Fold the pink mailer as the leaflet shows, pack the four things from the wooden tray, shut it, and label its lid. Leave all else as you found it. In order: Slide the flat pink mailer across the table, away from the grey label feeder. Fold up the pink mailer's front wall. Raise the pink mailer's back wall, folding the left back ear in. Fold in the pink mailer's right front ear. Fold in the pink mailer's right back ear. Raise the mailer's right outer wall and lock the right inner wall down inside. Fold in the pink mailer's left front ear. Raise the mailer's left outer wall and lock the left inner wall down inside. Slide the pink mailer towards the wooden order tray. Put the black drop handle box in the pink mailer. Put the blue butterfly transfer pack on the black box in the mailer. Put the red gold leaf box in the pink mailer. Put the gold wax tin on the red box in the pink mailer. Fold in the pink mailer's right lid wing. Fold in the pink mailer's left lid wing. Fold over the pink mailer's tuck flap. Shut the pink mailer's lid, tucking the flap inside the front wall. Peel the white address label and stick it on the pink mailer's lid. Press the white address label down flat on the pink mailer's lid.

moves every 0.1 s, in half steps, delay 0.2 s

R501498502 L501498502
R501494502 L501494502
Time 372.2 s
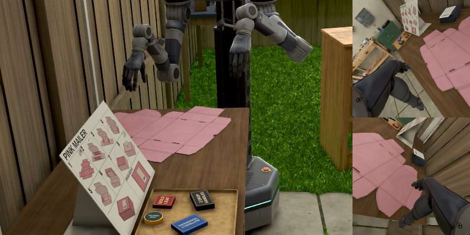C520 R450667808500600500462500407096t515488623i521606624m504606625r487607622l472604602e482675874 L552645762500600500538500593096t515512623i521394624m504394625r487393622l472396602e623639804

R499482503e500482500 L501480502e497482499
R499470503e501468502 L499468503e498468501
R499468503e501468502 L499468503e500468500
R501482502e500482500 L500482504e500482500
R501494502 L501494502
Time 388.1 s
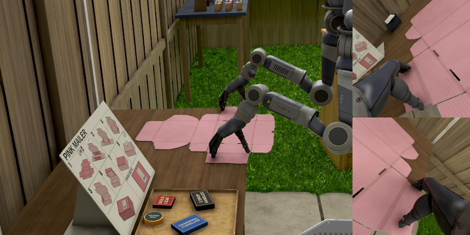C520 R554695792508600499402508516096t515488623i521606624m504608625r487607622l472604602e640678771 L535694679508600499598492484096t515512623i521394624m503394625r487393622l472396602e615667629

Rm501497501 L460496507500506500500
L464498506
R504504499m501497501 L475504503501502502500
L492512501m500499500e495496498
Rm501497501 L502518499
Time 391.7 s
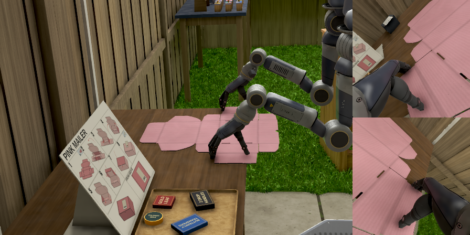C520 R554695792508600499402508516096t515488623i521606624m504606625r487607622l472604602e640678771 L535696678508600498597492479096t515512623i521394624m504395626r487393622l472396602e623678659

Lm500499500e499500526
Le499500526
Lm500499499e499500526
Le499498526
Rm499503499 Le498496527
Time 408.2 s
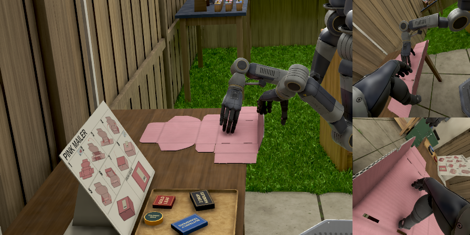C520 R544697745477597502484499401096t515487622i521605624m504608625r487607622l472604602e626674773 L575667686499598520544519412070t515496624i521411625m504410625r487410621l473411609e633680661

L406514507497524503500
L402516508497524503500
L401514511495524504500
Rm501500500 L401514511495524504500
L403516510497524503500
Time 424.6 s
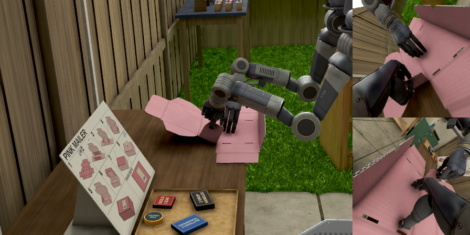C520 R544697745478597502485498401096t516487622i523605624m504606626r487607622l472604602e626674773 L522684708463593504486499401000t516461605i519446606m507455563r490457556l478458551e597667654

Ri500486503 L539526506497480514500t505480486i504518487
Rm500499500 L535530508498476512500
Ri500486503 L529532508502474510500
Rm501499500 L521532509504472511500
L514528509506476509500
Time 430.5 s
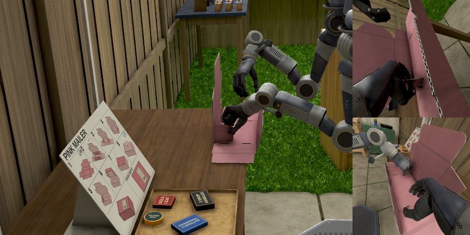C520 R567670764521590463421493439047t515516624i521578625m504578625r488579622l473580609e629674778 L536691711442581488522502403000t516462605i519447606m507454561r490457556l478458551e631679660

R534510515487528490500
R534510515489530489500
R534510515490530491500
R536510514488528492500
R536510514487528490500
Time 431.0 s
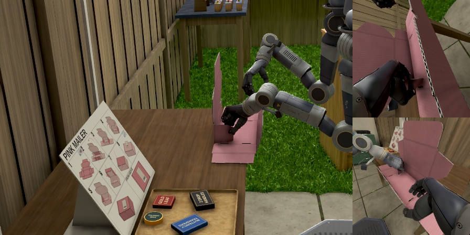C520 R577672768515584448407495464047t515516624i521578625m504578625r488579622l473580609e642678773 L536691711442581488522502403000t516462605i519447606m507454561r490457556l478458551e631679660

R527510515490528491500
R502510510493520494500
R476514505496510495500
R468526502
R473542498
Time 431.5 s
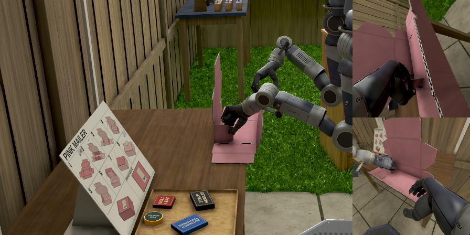C520 R584674772506577437401499489047t515516624i521578625m504578625r488579622l473580609e653680767 L536691711442580488522502403000t516461605i519447606m507454561r490457556l478458551e631679660

R483556494
R485558495501502502500
R472542500503508501500
R454520508504512500500
R445508509506516500500
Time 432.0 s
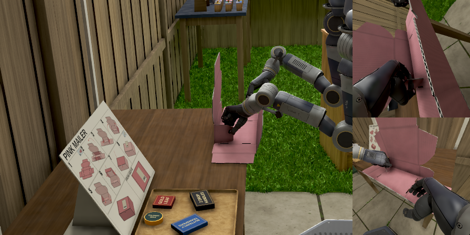C520 R578685771506577436400500491048t515516624i521578625m504578625r488579622l473580609e655680766 L536691711442580488522502403000t516461605i519447606m507454561r490457556l478458551e631679660

R445502502506516500500
R448498493506516500500
R449492486506516500500
R457490474506516500500
R468490461504516500500t502502500
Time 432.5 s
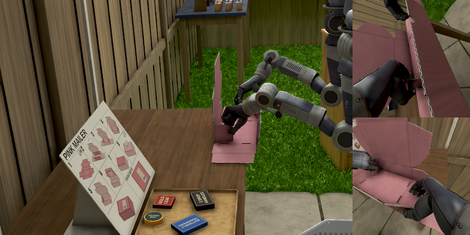C520 R564688772498580439400500504049t514514624i521578625m504578625r488579622l473580609e651680768 L536691711442580488522502403000t516462605i519447606m507454561r490457556l478458551e631679660

R481492452503512501500
R490496448503508501500
R500502446t503501500
R507506448
R514508458t503501500
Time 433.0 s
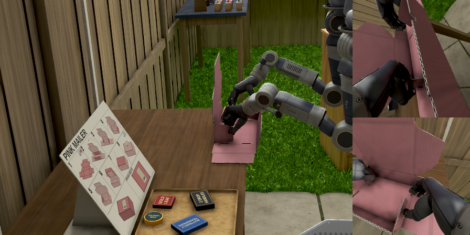C520 R557686762491582443401500516048t513515624i521578625m504578625r488579622l473580609e653680768 L536691711442580488522502403000t516462605i519447606m507454561r490457556l478458551e631679660

R515508468
R511506483
R499502498t501499501
R476496533
R461490558t500498500
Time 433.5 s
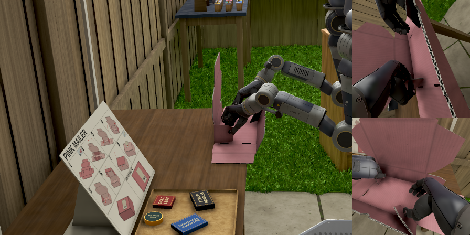C520 R560687752490582443401500517046t516517624i521578625m504578625r488579622l473580609e660679766 L536691711442580488522502403000t516461605i519447606m507454561r490457556l478458551e631679660

R472492543
R489498515t499499500
Rt499500500
Rt499500500
hold
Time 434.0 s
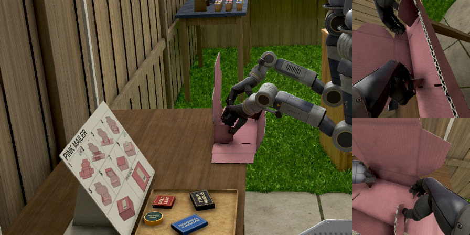C520 R555685761490582443401500516048t516515624i521578625m504578625r488579622l473580609e652680768 L536691711442580488522502403000t516462605i519447606m507454561r490457556l478458551e631679660

hold
R497502497
hold
hold
hold
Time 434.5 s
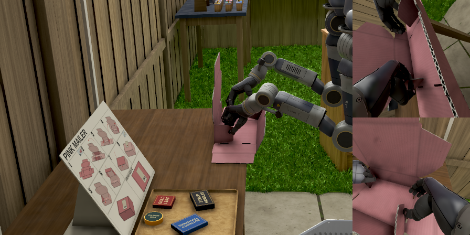C520 R554686761490582443401500517048t515515624i521578625m504578625r488579622l473580609e652680768 L536691711442580488522502403000t516462605i519447606m507454561r490457556l478458551e631679660

R496506540
R498512582t500496500i500504500m500504500r500504500l500505500
R505506599497492499500t500489500i500511500m500511500r500511500l500509500
R511500599494482500500
R496498589494478500500
R475500572493476498500l500502499
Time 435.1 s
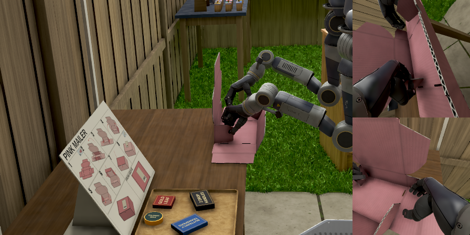C520 R555687775492581443401500514056t515511625i521583625m504583625r488583622l473586609e647679770 L536691711442580488522502403000t516461605i519447606m507454561r490457556l478458551e631679660

R443502546493476498500
R422506520494480500500
R435510476496488501500
R464512441500498500500
R507508441504510499500l499504499
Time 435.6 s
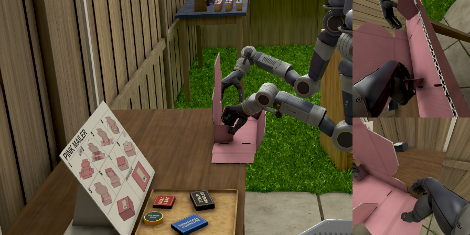C520 R546687792505577436400500493070t515504624i521589625m504589625r488590622l473588610e626673783 L536691711442580488522502403000t516462605i519447606m507454561r490457556l478458551e631679660

R542502460508522499500
R556498467509526501500
R553496466509526501500
R540498465508522499500 L497518497
R527498470506516498500 L497512499
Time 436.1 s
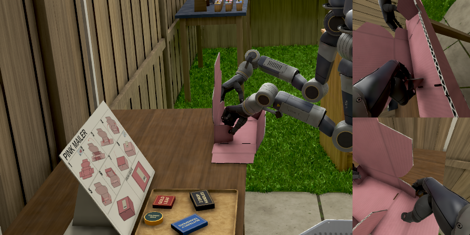C520 R549688780497579439400500504071t515504624i521590625m504589625r488590622l472591609e637677775 L536691711442580488522502403000t516462605i519447606m507454561r490457556l478458551e631679660

R514498482502508499500 L497506499
R505498490i500497501 L498500501
R498498479i501498501 L500500500
R497498465
R496498457
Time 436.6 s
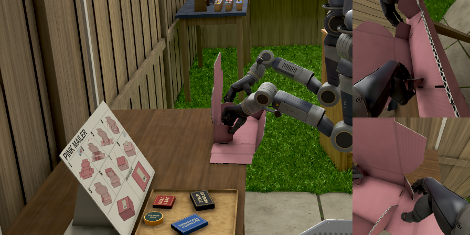C520 R555688774490582444402500517070t515504624i521590625m504589625r488590622l472592608e649679769 L535691711443581488522501403000t516461606i519447606m507455562r490457556l478458551e630679660

R495498455
R493498455
R494498457t500498500i501503499m500502500r500502500l500502499
R496500467t500497500 L502508499
R498502479t501495500i501506499m500504500r500504500l500504499 L501514497
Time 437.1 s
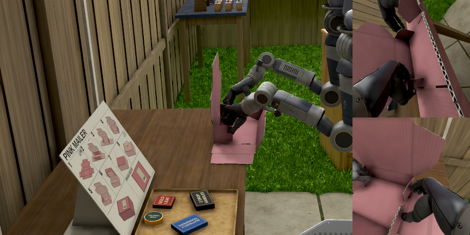C520 R553687763490582444401500517070t515504624i521588626m504589625r488590622l472592608e651680768 L535691711443581488523501403000t516461606i519447607m507455562r490457556l478458551e630679660

R498502484t501495500i501506500 L501520497
R498502484t501495500i501507500m500504500r500504500l499505498 L499524496
R497502486t501494500i501507500m500504500r500504500l500503499
R497502488t501494499i501507499m500505500r500505500l500504498
R497500488t502494499i501506499
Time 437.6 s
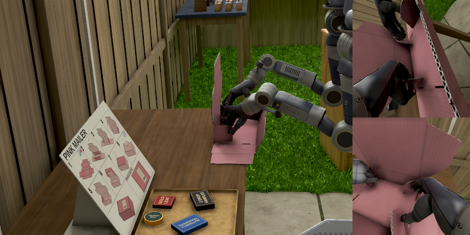C520 R552687757490582443401500517081t514499624i521595625m504594625r487594622l472595607e652679768 L535691711442580488523502403000t516462606i519447606m507455562r490457556l478458551e631679660

R497500488t502493499i500507499m500505500r500505500l500504498
R497500488t502494499
R496500489t501495499i500505499m500504500r500504500l499505498
R496500489t501496498i500504498m500503500r500503500l500503498
R497500488t501495498i500504498m500504500r500504500l500503498
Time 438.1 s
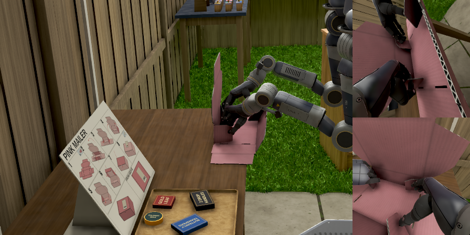C520 R552688754490582443401500517096t515490624i521604625m504601625r487601622l472600605e652680768 L535691711442580488523502403000t516462605i519447606m507454562r490457556l478458551e631679660

R497500488i500504498m500505500l500503498
R497500488i500502500m500505500r500502500l500501500
Ri500501500m500505499l500501500
R498500501t501501500m501504499
R503500529501490504500t503502500
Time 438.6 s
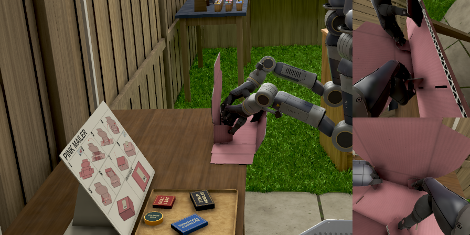C520 R551687752490582444401500517096t516485622i521606624m503605626r487606622l472604602e652680768 L535691711442580488523502403000t516462605i519447606m507454562r490457556l478458551e631679660

R506498558504482509500t502503500m501504499
R509498572502480510500t501503501
R511496573502478510500
R517496571504478509500t499500501m500501500
R522496567504478509500m500498500
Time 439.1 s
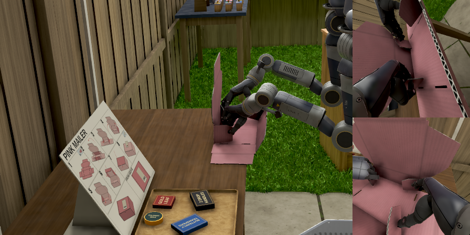C520 R553687761492582444400495506096t518488622i521606624m505608625r487607622l472604602e650679769 L535691711442580488523502403000t516462605i519447606m507454562r490457556l478458551e631679660

R530494561502478510500
R535492557502480510500t499500500
R533492547503482507500t498500500
R525494535502486506500
R514498518
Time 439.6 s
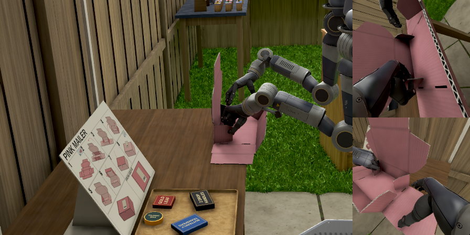C520 R561685779495583444402485486096t517488623i521606624m505607625r487607622l472604602e644679772 L535691711442580488523502403000t516462605i519447606m507454562r490457556l478458551e631679660

R504500505502498499500
hold
hold
hold
hold
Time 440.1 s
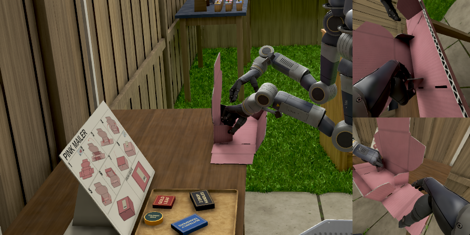C520 R565685784497584445404483479096t515488623i521606624m505607625r487607622l472604602e642678774 L535691711442580488523502403000t516462605i519447606m507454562r490457556l478458551e631679660

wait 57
R522508502505498513500t500509501i500493501m499495500r500496500l500497502 L499524496497500488500
R545516504511496523500t500510501i500486501m499487500r500488500l500491505 L496524495496502478500
R552518506513496527500t500509501i500492501m500487501l500491505 L495524493496502474500
R550518506514496529500t500507500i500495500m500494500r500491500l500497502 L493524494496502474500
R550518506514496529500t500503500i500499500l500497501 L493524494494500474500
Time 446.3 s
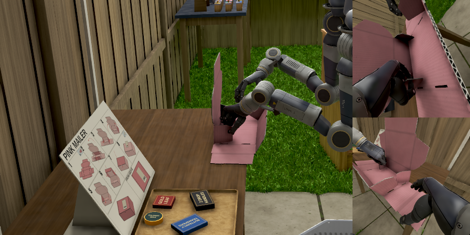C520 R571687785488586450407473476086t515496624i521595625m504598625r487598622l472598606e648679770 L536692711448585488522499402000t516462605i519447606m507454561r490457556l478458551e627679659

R550518506513496527500t500509501i500495500m500499500 L493524492494500474500
R547520505513496527500t500501500i500498500m500497500l500499500 L491524493496502474500
R547520505515496526500l500499501 L491524493496502474500
R546518508515496526500l501498501 L493524492495500472500
R543520507513496527500l501498501 L492524490495500472500
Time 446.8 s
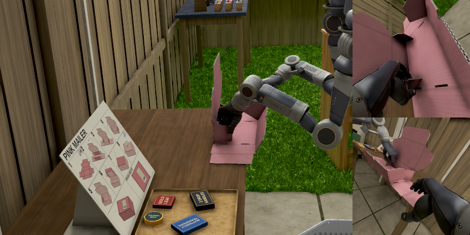C520 R584692788466585460418452468074t515504625i521591625m504593625r487593622l472594607e661679760 L535692711466593485519491402000t517462606i519447606m507454560r490457556l478458551e614676658

R536526505511496528500l500501500 L490524491495500472500
R527530502508496527500 L492524490496500474500
R513538501498496527500 L492524490497500475500e468482495
R501548497489498526500 L494524491498500479500
R492554497484500526500 L494524491498498484500
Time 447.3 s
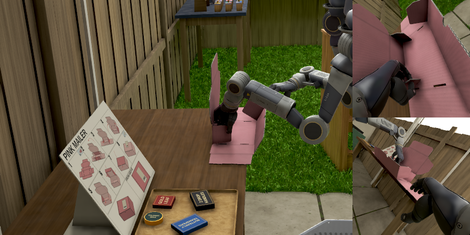C520 R594698790445576467434435461075t515502624i521591625m504592625r487593622l472593608e668677752 L535692710483597481516484403000t517462606i519448606m507455558r490457556l478458551e603671658

R487556494484500526500
R483556494484500526500
R480552493485500523500
R469532497491500514500
R454510503
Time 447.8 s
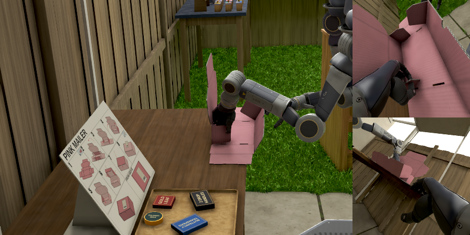C520 R591712788428554457454416472075t515502624i521591625m504592625r487593622l472593608e663678756 L535692710488597481515483403000t517462606i519448606m507455558r490457556l478458551e600669658

R448500505
R451494506
R465474503500498496500
R481452501500498494500
R487440499501496491500r500501499
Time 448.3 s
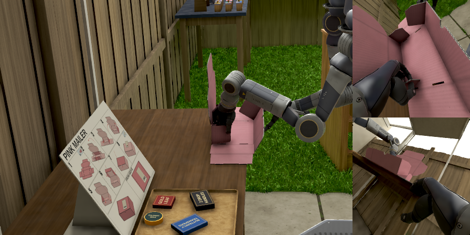C520 R579713789426550455457413474075t515502624i521591625m504592625r487592622l472593608e657679762 L535692710488597481515482403000t517462606i519448606m507455558r490457556l478458551e600669658

R483438494500496489500r499505499
R479442489499496487500
R474446484497496488500
R470450478497496488500r500503500l500501500
R466454475497496488500r500504500
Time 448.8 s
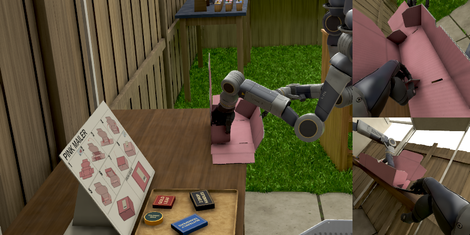C520 R575697788433557452450418473075t515502624i521591625m504592625r487591621l472593608e660679760 L534692710489597480515482403000t517462606i519448606m507455558r490457556l478458551e599669658

R463458472497498488500
R460462470496498491500r500504500
R458468469497498493500r500501500
R457472467497500493500r500499500
R460476464496500491500r500498500
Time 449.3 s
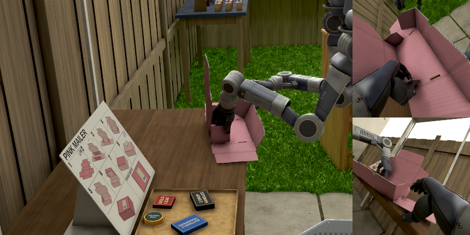C520 R566686781441562448442423474075t515502624i521591625m504592625r487595621l472594608e660679761 L534692710489597480515482403000t517463606i519448606m507455558r490457556l478458551e599669658

R463478461494500491500
R470484462495500493500
R479490468495502493500
R488494481
hold
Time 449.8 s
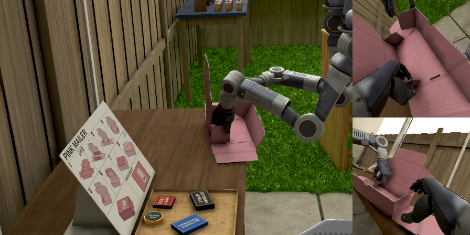C520 R556680771446564446437426477075t515502624i521591625m504592625r487593621l472594608e659679764 L534692710489597480515482403000t517463606i519448606m507455558r490457556l478458551e599669658

hold
hold
R511494534496498491500
R521488571491496482500
R520490589490494480500
R515498587492494480500
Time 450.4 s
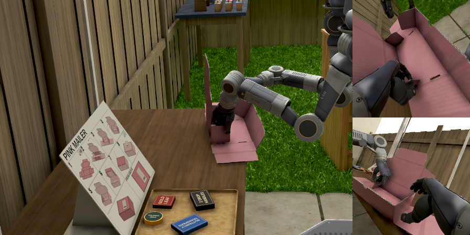C520 R557679772448565444434428478075t515502624i521591625m504592625r487593621l472594608e658679764 L534692710489597480515482403000t517463606i519448606m507455558r490457556l478458551e599669658

R506504588492496480500
R504510587492496480500
R514518578492496480500
R528524566491496478500 L504524494
R545532549491496478500 L508524493500504494500
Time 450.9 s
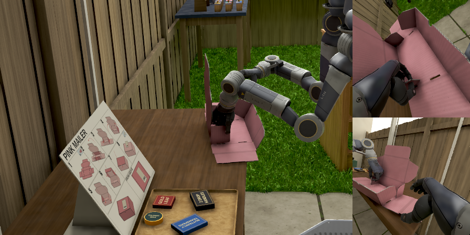C520 R561679797463568436422440481075t515502624i521591625m504592625r487593621l472594608e641678776 L534692710489597480515482403000t517463606i519448606m507455558r490457556l478458551e599669658

R561540536492496480500 L512524491500508494500
R568542531492494480500 L514524492502510493500
R567540529493494481500 L519524493501510491500
R557534525493496483500e513498523 L521524494499510492500
R543526517495498487500e524498523 L522524496498510494500
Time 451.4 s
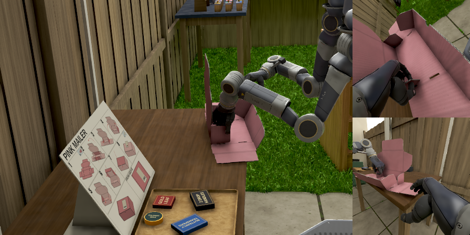C520 R575688810480567429413455482075t515502624i521591625m504592625r487593621l472594608e638676785 L535692709487597481511483402000t516463606i519448606m507455558r490457556l478458551e599669657

R524514508497498493500e518500514 L524524495500510494500
R509506501 L522524496500510494500
L519524495498510494500
R499498498 L517524495498508494500
hold
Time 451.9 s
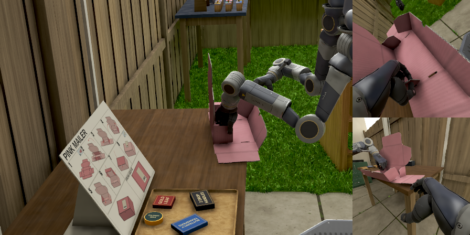C520 R585695814488565425409462482075t515502624i521591625m504592625r487593621l472594608e641675789 L537692709487598482502483402000t516463606i519448606m507455558r490457556l478458551e600669657

hold
L514524497
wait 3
R501498497
R503496497
hold
